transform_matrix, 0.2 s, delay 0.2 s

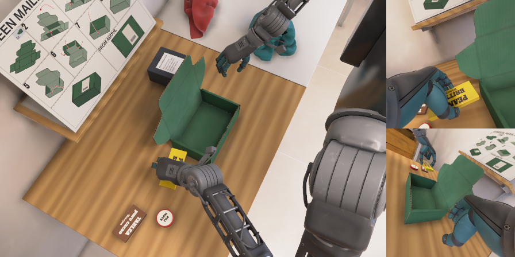R 403 -167 135, 10 9 -99, 66 74 14, 41, tips 15 19 124, 21 75 125, 4 75 125, -13 76 122. L 413 232 124, 13 -23 -96, -97 -23 -7, 46, tips 15 -16 124, 23 -76 125, 6 -77 125, -10 -43 56. Base. Camera 161 483 1138, 23 -36 -91, -88 -47 -4
right matrix: -0.744 0.660 0.103 0.403 0.668 0.738 0.094 -0.167 -0.014 0.139 -0.990 0.135; gripper: 0.041; thumb: 0.015 0.019 0.124; index: 0.021 0.075 0.125; middle: 0.004 0.075 0.125; ring: -0.013 0.076 0.122
left matrix: 0.206 -0.970 0.130 0.413 -0.944 -0.232 -0.233 0.232 0.256 -0.075 -0.964 0.124; gripper: 0.046; thumb: 0.015 -0.016 0.124; index: 0.023 -0.076 0.125; middle: 0.006 -0.077 0.125; ring: -0.010 -0.043 0.056
base: 0.000 0.000 0.000

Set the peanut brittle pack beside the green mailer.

right matrix: -0.744 0.660 0.103 0.403 0.668 0.739 0.093 -0.167 -0.015 0.138 -0.990 0.135; gripper: 0.042; middle: 0.004 0.076 0.125
left matrix: -0.018 -0.998 0.062 0.391 -0.965 0.001 -0.263 0.151 0.262 -0.065 -0.963 0.124; gripper: 0.031; thumb: 0.015 -0.027 0.123; index: 0.023 -0.069 0.124; middle: 0.006 -0.073 0.125; ring: -0.010 -0.042 0.057
